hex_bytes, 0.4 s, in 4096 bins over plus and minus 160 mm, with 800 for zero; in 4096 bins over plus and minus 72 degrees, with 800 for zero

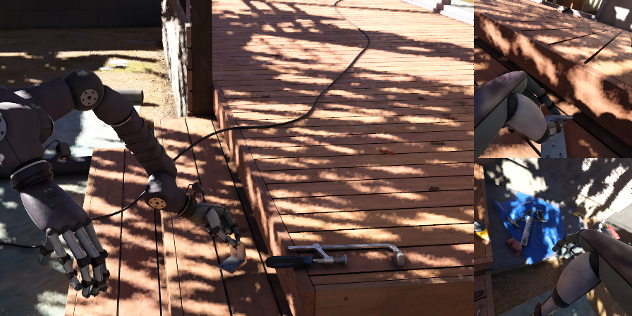R -262 547 1026, 0 100 0, 79 0 -61, 114, tips 15 -24 137, 21 109 141, 4 109 141, -13 110 136, -28 111 118. L 1 853 1775, 62 68 -39, -48 -5 -87, 0, tips 13 -33 139, 16 -49 140, 7 -38 66, -9 -37 58, -23 -35 52. Camera 942, 0 33 95, 100 -1 0

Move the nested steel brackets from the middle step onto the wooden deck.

8018008008008008000008008008008008008008008008008008008008008008007508FF7BE8E281369CFFF814800800800800800800800800800800800800800800
